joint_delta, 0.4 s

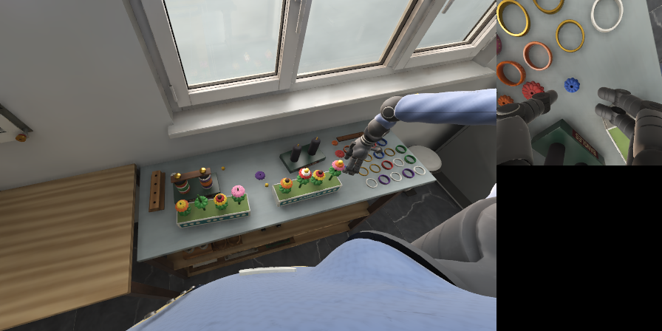R joints 84 77 -121 95 -49 -2 -41, 575 -665 801, 5 7 -100, -85 53 0, 67, tips 0 -50 176, 15 40 168, -15 38 166. Torso joints 851. Base. Head -15 55. Camera 125 -29 1656, 55 -14 -82, -26 -97 -1

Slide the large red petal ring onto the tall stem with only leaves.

R474396523362472537476474t500519492i500488492m500490494 B500500500 E501500
